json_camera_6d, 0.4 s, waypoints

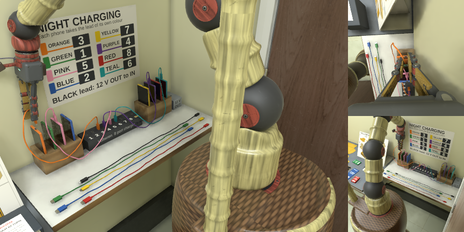R -454 -7 954, -12 90 42, -72 -37 59, 11. Base. Camera 695, 0 -86 -51
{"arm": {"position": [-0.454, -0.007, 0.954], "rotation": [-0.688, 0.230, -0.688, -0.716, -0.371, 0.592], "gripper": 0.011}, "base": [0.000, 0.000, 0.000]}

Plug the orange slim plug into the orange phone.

{"arm": {"position": [-0.461, 0.010, 0.954], "rotation": [-0.690, 0.329, -0.645, -0.723, -0.373, 0.582], "gripper": 0.006}, "base": [0.000, 0.000, 0.000]}
